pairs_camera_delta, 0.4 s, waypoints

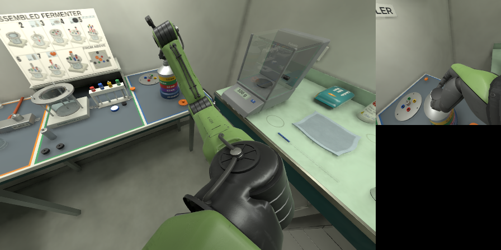R -115 -350 651, -52 12 84, 67 -56 49, 18, tips 16 23 124, 15 68 125, 6 45 63, -10 43 56. Base. Camera 517, 0 -66 -75

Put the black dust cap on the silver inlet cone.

position x=-2 y=-36 z=+13 rotation rx=+0.4 ry=-1.1 rz=-0.9 grip=-15 thumb thumb_x=+2 thumb_y=+19 thumb_z=-5 index index_x=+3 index_y=-19 index_z=-5 middle middle_x=+0 middle_y=+0 middle_z=+0 ring ring_x=+0 ring_y=+0 ring_z=+0 | base forward=+0 left=+0 turn_left=+0.0
